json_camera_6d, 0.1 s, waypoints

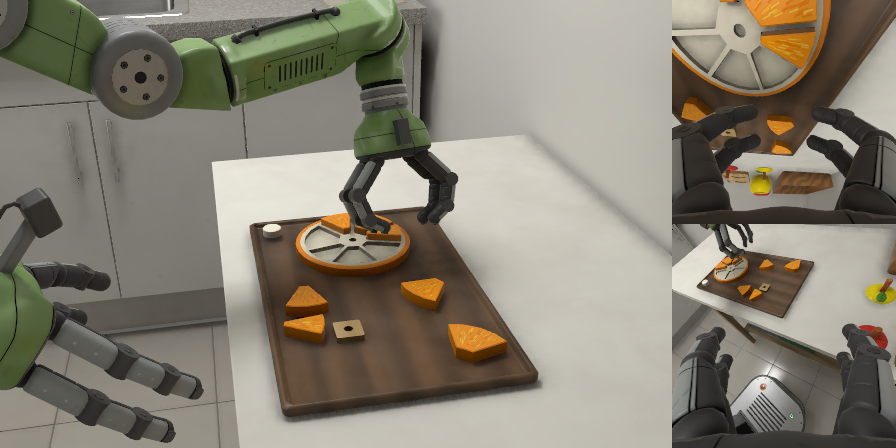R -161 95 587, 57 31 76, 62 45 -64, 126, tips 18 -74 147, 18 74 147, -18 74 147, -18 -74 147. L 88 4 986, 16 98 7, 94 -18 30, 54, tips 18 35 134, 18 -34 134, -18 -34 134, -18 34 134. Camera 518, -2 -89 -45
{"right": {"position": [-0.161, 0.095, 0.587], "rotation": [0.544, -0.837, -0.064, 0.620, 0.452, -0.641], "gripper": 0.126, "thumb": [0.018, -0.074, 0.147], "index": [0.018, 0.074, 0.147], "middle": [-0.018, 0.074, 0.147], "ring": [-0.018, -0.074, 0.147]}, "left": {"position": [0.088, 0.004, 0.986], "rotation": [-0.305, -0.020, 0.952, 0.938, -0.178, 0.297], "gripper": 0.054, "thumb": [0.018, 0.035, 0.134], "index": [0.018, -0.034, 0.134], "middle": [-0.018, -0.034, 0.134], "ring": [-0.018, 0.034, 0.134]}}

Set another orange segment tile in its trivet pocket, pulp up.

{"right": {"position": [-0.161, 0.095, 0.587], "rotation": [0.540, -0.840, -0.060, 0.628, 0.449, -0.636], "gripper": 0.126, "thumb": [0.018, -0.074, 0.147], "index": [0.018, 0.074, 0.147], "middle": [-0.018, 0.074, 0.147], "ring": [-0.018, -0.074, 0.147]}, "left": {"position": [0.109, 0.021, 0.938], "rotation": [-0.440, 0.031, 0.897, 0.868, -0.243, 0.434], "gripper": 0.054, "thumb": [0.018, 0.035, 0.134], "index": [0.018, -0.035, 0.134], "middle": [-0.018, -0.034, 0.134], "ring": [-0.018, 0.034, 0.134]}}
